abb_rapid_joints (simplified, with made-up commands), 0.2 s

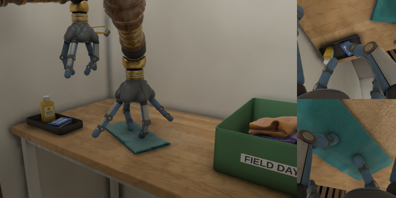R joints -10 6 -21 63 2 -69 149, 487 -25 24, 0 -1 -100, -47 -88 1, 57, tips 0 -38 179, 145 0 158, 0 39 179, -144 0 159. L joints -64 -7 56 101 6 -96 120, 509 232 209, 0 0 -100, 37 -93 0, 38, tips 0 12 179, 116 0 177, 0 -45 178, -129 0 171. Torso joints 755. Base. Camera -181 -481 339, 83 50 -25, 52 -86 0
T_ROB_R: MoveAbsJ [-10.3,6.4,-21.4,63.3,1.9,-69.4,149.1], v10, fine, tool0;
T_ROB_R: g_MoveTo 57.2;
T_ROB_R: Set_thumb [0.0,-38.2,178.9];
T_ROB_R: Set_index [145.3,0.2,158.3];
T_ROB_R: Set_middle [0.0,38.6,178.6];
T_ROB_R: Set_ring [-144.1,0.1,159.3];
T_ROB_L: MoveAbsJ [-63.8,-7.5,56.3,100.7,6.2,-96.5,120.4], v10, fine, tool0;
T_ROB_L: g_MoveTo 37.5;
T_ROB_L: Set_thumb [0.0,12.1,178.6];
T_ROB_L: Set_index [115.7,0.1,176.7];
T_ROB_L: Set_middle [0.0,-45.1,178.5];
T_ROB_L: Set_ring [-128.8,0.2,171.2];
Set_torso [755.4];
Set_base [0.0,0.0,0.0];

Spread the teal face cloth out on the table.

T_ROB_R: MoveAbsJ [-10.3,6.4,-21.3,63.2,2.0,-69.2,149.1], v10, fine, tool0;
T_ROB_R: g_MoveTo 54.8;
T_ROB_R: Set_thumb [0.0,-36.0,178.8];
T_ROB_R: Set_index [146.3,0.2,157.8];
T_ROB_R: Set_middle [0.0,36.7,178.6];
T_ROB_R: Set_ring [-146.6,0.0,156.9];
T_ROB_L: MoveAbsJ [-63.8,-7.4,56.3,100.7,6.1,-96.5,120.4], v10, fine, tool0;
T_ROB_L: g_MoveTo 37.3;
T_ROB_L: Set_index [115.2,0.1,176.6];
T_ROB_L: Set_middle [0.0,-45.2,178.4];
T_ROB_L: Set_ring [-129.0,0.2,171.3];
Set_base [0.0,0.2,0.0];
